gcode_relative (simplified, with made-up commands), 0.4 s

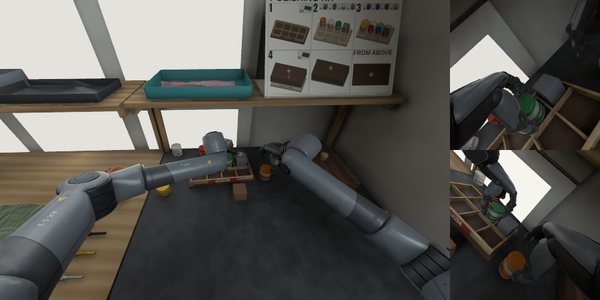R 671 -147 81, 15 7 -99, 91 39 17, 66, tips 16 5 124, 27 88 125, 6 88 125, -13 40 67. L 729 25 58, 17 -3 -99, -97 16 -17, 66, tips 17 -5 124, 27 -88 125, 6 -88 124, -13 -40 66. Base. Head 3 38. Camera 136 4 565, 79 4 -62, 5 -100 0

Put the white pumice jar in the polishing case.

T2 G91 G1 X-0.3 Y0.2 Z19.1 A0.0 B0.0 C0.0 S66.0
